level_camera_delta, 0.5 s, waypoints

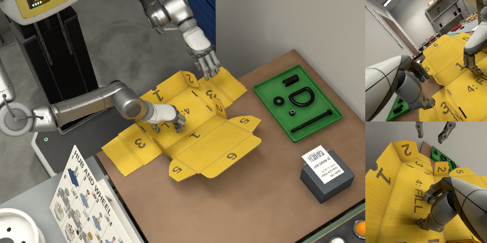R -140 1627 1009, 0 100 0, 97 0 25, 47, tips 13 19 134, 26 82 135, 7 83 135, -11 84 132. L -8 1518 1156, 21 93 -32, -49 38 78, 50, tips 13 -18 134, 25 -84 135, 7 -84 135, -11 -84 131. Base. Camera 1646, -4 85 53, 100 5 0

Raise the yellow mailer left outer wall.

R498509497500511500501t500499500i500500500m500500500r500500500 L501500500t500500500i499500500m500499500r500500500 B500500500
